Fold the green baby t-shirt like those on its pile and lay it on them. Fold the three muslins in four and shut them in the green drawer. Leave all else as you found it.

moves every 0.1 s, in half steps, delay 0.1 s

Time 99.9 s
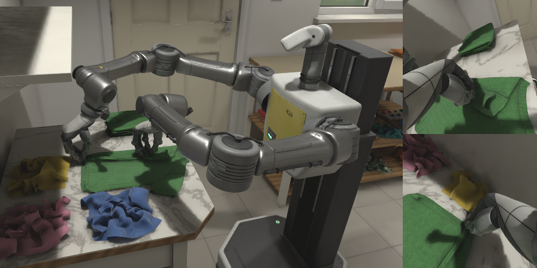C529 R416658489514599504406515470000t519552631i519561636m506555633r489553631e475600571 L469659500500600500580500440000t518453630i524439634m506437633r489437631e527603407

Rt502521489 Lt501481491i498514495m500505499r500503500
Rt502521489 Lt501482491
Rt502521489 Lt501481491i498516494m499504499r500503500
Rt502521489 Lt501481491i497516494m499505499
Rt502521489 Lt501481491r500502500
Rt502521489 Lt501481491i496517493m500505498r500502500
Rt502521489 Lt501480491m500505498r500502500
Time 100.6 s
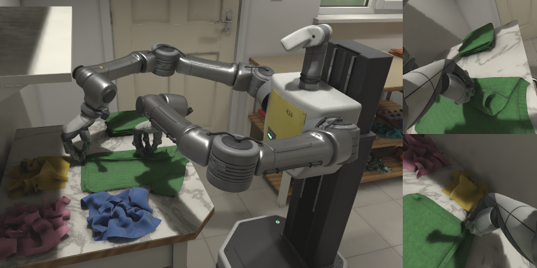C529 R416658489514599504406515470000t519552631i519561636m506555633r489553631e475600571 L469659500500600500580500440000t519450631i526439635m506441634r489443632e527603407

Rt502521489 Lt502480490i496518493m500506498
Rt502521489 Lt502480490
Rt502521489 Lt502480489r500501500
Rt502521489 Lt502479489i497519492m500506497r500502500
Rt502521489 Lt502479489
Rt502521489 Lt502479489
Rt502521489 Lt502479489m500507497
Rt502521489 L503496500t502478489
Rt502521489 L501492498t502478489
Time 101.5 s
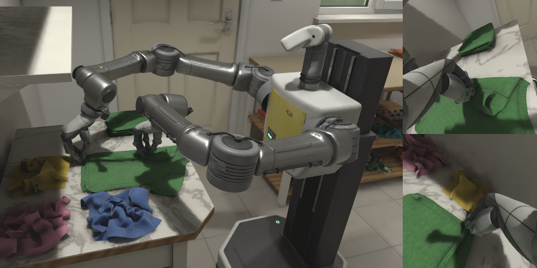C529 R416658489514599504406515470000t519552631i519561636m506555633r489553631e475600571 L469659500500600500580500440000t519450631i524439636m506442634r489445632e527603407

Rt502521489 L497484498t502478489
Rt502521489 L495478496t502478489i497520492
Rt502521489 L494474495t502478489
Rt502521489 L491472496500502500500t502478489r500501500
Rt502521489 L486470499500506500500t502477489i500521491
